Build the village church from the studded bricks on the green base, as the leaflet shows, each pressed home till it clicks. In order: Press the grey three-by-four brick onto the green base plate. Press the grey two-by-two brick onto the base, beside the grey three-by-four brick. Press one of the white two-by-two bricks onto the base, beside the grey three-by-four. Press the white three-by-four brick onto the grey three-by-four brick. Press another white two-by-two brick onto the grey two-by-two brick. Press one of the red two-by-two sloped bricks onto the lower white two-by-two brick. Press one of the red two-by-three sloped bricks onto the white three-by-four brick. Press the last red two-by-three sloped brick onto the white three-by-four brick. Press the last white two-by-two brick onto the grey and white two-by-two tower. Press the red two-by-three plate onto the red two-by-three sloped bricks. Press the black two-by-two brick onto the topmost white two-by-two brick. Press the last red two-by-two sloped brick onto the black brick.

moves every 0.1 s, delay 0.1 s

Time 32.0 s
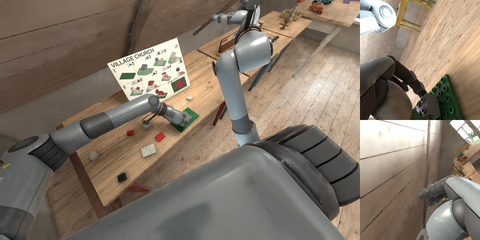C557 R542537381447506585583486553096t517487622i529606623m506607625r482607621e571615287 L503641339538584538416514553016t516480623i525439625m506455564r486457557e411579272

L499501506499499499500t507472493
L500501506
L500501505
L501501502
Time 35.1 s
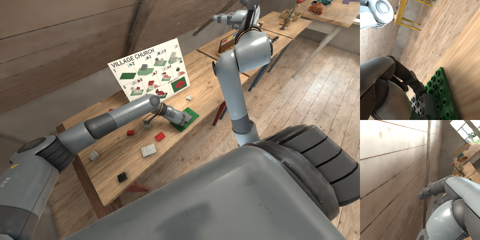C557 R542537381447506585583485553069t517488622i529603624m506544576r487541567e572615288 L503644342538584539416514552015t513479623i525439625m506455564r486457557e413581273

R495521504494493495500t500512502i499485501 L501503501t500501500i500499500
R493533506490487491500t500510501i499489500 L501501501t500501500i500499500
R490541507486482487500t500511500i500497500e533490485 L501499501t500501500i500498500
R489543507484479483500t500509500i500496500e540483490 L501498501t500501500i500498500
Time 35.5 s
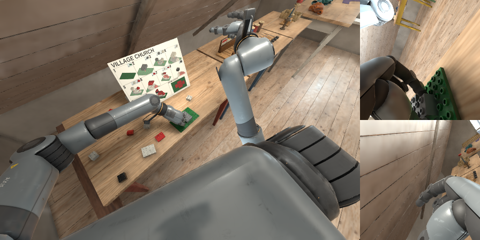C557 R538551382435525571570484570048t517501624i527588625m506544575r487541567e580613281 L503644342538584539416514553019t513481623i525437625m506455564r486457557e413581272

R489542507485478481500i499491500m500500499r500500499e540477496 L500496500t501504500i501493500m500500502r500501501
R488540507487478480500t500499500i500500499m500499500r500499500e537474501 L500489500t503508500i502486500m500501506r500501505
R488538507489478478500t500501500i500499500 L497481499t503511500i502483500m500500506r500502506
R488537506491478477500t500515499i499487499m500500498r500500498 L488473494t502506501m500500506r500502506e482484496
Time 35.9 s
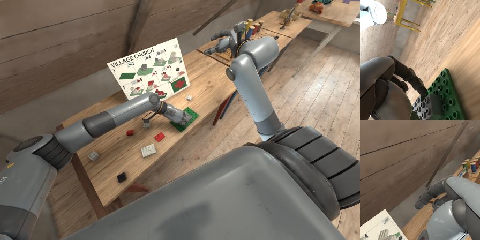C557 R533570384429558540538484591042t517505624i527585625m506543575r487540567e596603282 L502639342538584539416514553032t515489623i526424625m506456569r487459561e411578273

R487537506492478476500t500499499i500499500m500501500r500501500 L477468489t501501501m500500505r500501505
R486536506495478476500t500500499i500501500m500500501 L467467485m500500504
R486535506497478476500t500494500i501508500r500500501 L460470481m500500503
R486535505499478475500 L458472480t501499500r500500501e467483473
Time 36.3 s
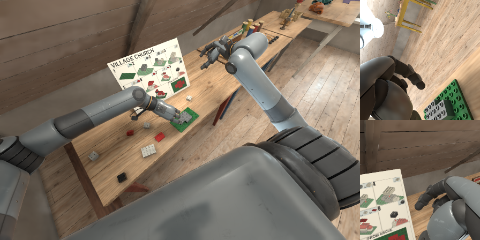C557 R528587386447584513500485599038t517509623i527582625m506544575r487541567e604590290 L489625335538584539416513553037t516490624i527418625m506456574r487460566e397571265

R487536505502478475500 L460474481e471482473
R486537504504478476500 L467479484e478486476
R485538503506478477500 L474484487
R485540503509478478500 L482489492
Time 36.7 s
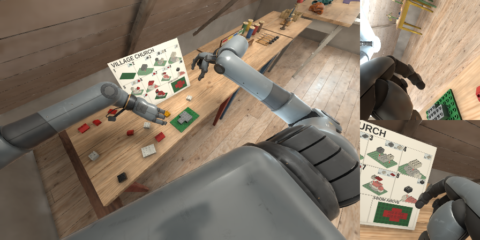C557 R523604388478598505462487591040t517507624i527584625m506543575r487540567e604581299 L474615328538584539416513553036t517489624i527418625m506456575r487460566e387564254

R485543503511478479500 L489493495
R485546503512479479500 L495497497
R485548502514480481500
R487543501513483486500
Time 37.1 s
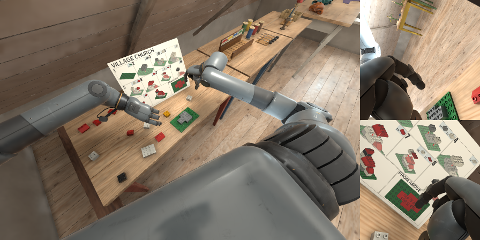C557 R517624390506598520431490571040t517507624i527584625m506543575r487540567e599583304 L471614326538584539416514553036t517489624i527418625m506456575r487460566e385564251

R490536500510487490500
R494525500506492494500 L500500500
R498516500503496497500
R499508499
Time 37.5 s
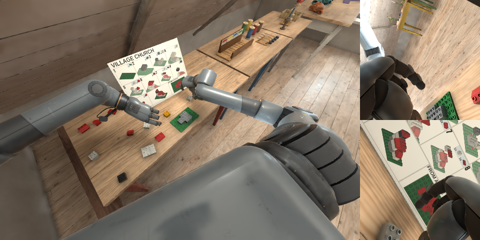C557 R515636390513594531420491560040t517507624i527584625m506543575r487540567e596587304 L471614327538584539416514553036t517489624i527418625m506456575r487460566e386564251

hold
hold
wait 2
R503502499t500504500i500497500
R505506497t500507500i500495500
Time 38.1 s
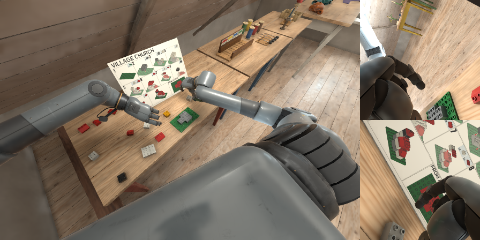C557 R515637390513594532420491560040t517508624i527584625m506543575r487540567e597588303 L471614327538584539416514553036t517489624i527418625m506456575r487460566e386564251

R506510496t500506500i500495500
R505513496501501501500i500495500
R503514498t500502500i500495500
R501514499500500500500t500502500i500495500
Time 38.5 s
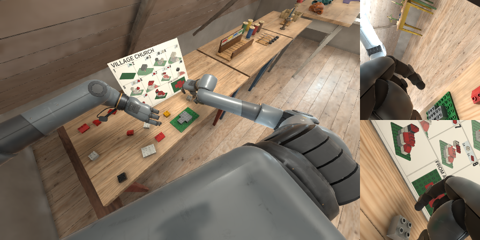C557 R517642388513594532421490560030t517514624i526578625m506543575r487540567e597590300 L471614327538584539416514553036t517489624i527418625m506456575r487460566e385564251

R500511499t500503500i500495500
R500507500t500504500i500495500
R500504500t500504500i500495500
Rt500504500i500495500
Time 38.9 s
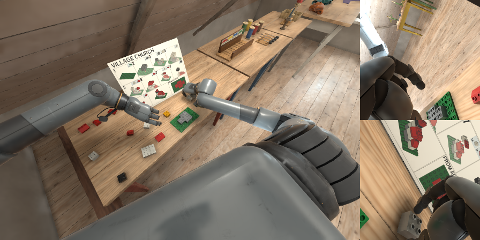C557 R517646388513594532421490560024t517517624i526572625m506543575r487540567e596591300 L471614327538584539416514553036t517489624i527418625m506456575r487460566e386564251

Rt500504500i500495500
Rt500505500i500495500
Rt500505500i500495500
Rt500501500i500499500
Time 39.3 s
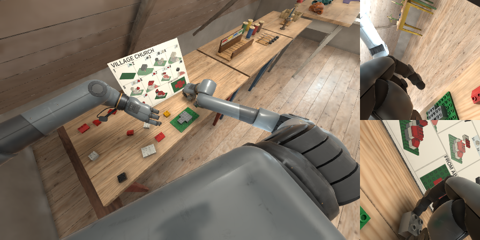C557 R517646388513594532421490560017t517521624i525566625m506543575r487540567e596591300 L471614327538584539416514553036t517489624i527418625m506456575r487460566e386564251

Rt500510498i499490497m500500498r500500499
Rt502520495i499481493m500500497r500500497
Rt503526492i498476490m500500497
Rm500500497r500500497
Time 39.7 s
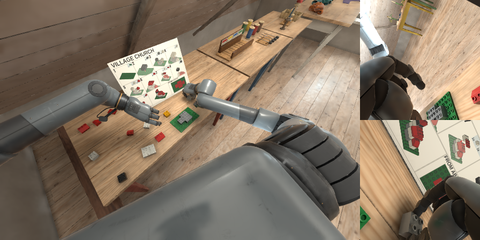C557 R517646388513594532421490560014t516523623i525565625m506544573r487540565e596591300 L471614327538584539416514553036t517489624i527418625m506456575r487460566e386564251

R500498499t505526492i498475490m500500497r500500497
R501491496500501500500m500500497r500500497
R501485491500503501500m500500497r500500497
R501484475501508502500
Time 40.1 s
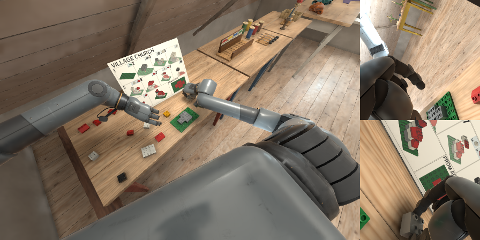C557 R517643387513594532421490561013t514525623i525565625m506544569r487540561e598591298 L471614327538584539416514553036t517489624i527418625m506456575r487460566e386564251

R502486459501512502500i498474489m500500497r500501497
R503490450501516501500
R503494449500517500500t507525492m500500497r500501498
R503500457499514499500
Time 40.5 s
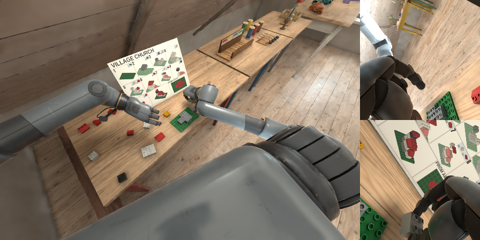C557 R518638369516594531435487575013t515525623i525565625m506544566r487541558e600597284 L471614327538584539416514553036t517489624i527418625m506456575r487460566e385564251

R502506468498510499500
R501510482498506499500m500501499r500501499
R500511494
R499508499
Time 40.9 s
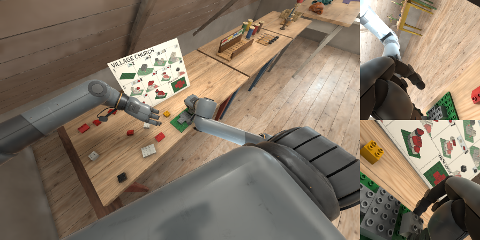C557 R519641357521594526445489583014t516524623i525565625m506544564r487542557e599601278 L471614327538584539416514553036t517489624i527418625m506456575r487460566e386564251

hold
hold
hold
R497501499500501500500
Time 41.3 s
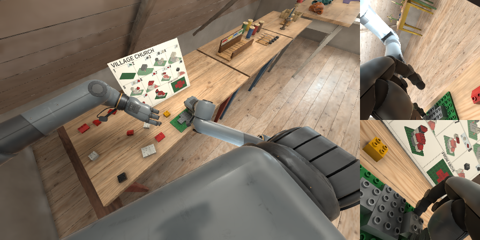C557 R519642357521594526445489583014t516524623i525565625m506545564r486543556e599601278 L471614327538584539416514553036t517489624i527418625m506456575r487460566e386564251

R494503498501502500500
R495503498501502500500
R498503499
R500503500
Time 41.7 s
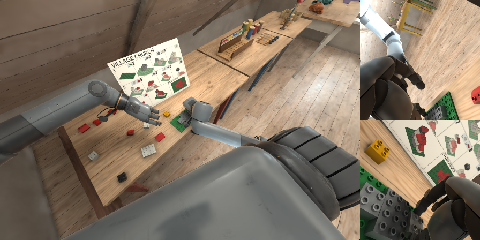C557 R517643357522594527447489584014t516524623i525565625m506545564r486543556e597603277 L471614327538584539416514553036t517489624i527418625m506456575r487460566e386564251

hold
R500501500
hold
hold
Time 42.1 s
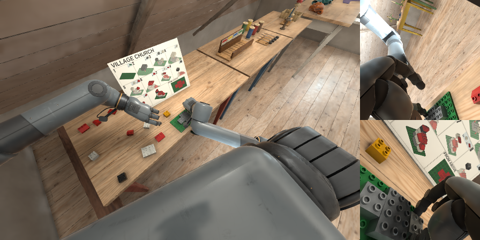C557 R517644357522594527447489584014t516524623i525565625m506545564r486543556e597603277 L471614327538584539416514553036t517489624i527418625m506456575r487460566e386564251

R500503500t507530490i497470486
R500505500t508535487i497466483
R500507500500500499500t508536486i497465482
R500509500
